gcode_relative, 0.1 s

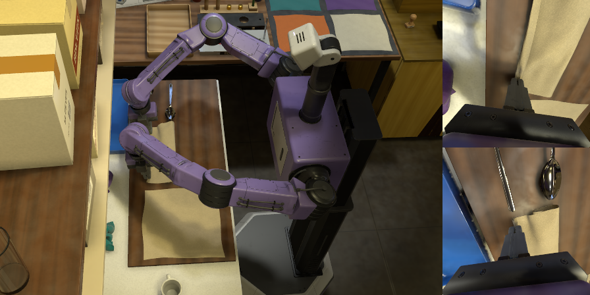R 546 -201 23, -14 0 -99, -99 4 14, 2. L 555 -11 25, -13 0 -99, -99 4 13, 2. Base. Camera 494 979 1540, -11 -58 -81, -99 10 6

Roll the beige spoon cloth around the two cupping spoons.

T1 G91 G1 X1.5 Y0.3 Z-1.0 A0.0 B0.0 C0.0 S3.3
T2 G91 G1 X1.6 Y0.4 Z-1.2 A0.0 B0.0 C0.0 S3.2
